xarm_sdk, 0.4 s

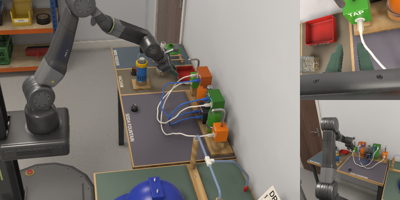R 688 134 153, 60 24 -77, 1 -96 -30, 25. Base. Camera 267 -1474 1209, 15 79 -60, 99 -16 3
arm.set_servo_cartesian([687.8, 133.7, 153.2, -158.9, -34.8, -12.1])
arm.set_gripper_position(195)
base.move(0.0, 0.0, 0.0)

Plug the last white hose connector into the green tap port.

arm.set_servo_cartesian([591.4, 114.8, 203.6, -165.1, -29.9, -19.0])
arm.set_gripper_position(226)
